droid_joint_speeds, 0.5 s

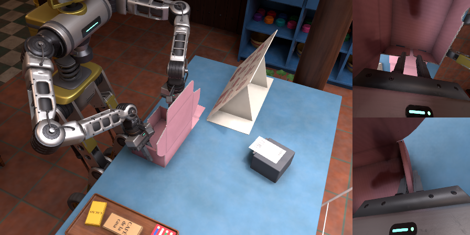R joints 58 49 -91 116 31 -73 82, 432 -193 28, 46 -7 -88, -9 -100 3, 11. L joints 84 16 -104 88 84 -74 -23, 439 23 78, 1 -1 -100, -99 10 -1, 28. Torso joints 425. Base. Camera 825 -892 1023, -28 66 -70, 92 40 1

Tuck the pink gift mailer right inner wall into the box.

[0.01, 0.04, 0.03, 0.07, 0.02, 0.00, -0.01, 0.88, 0.03, 0.01, 0.02, 0.03, 0.00, -0.01, 0.02, 0.73, 0.001, 0.000, 0.000, 0.000]
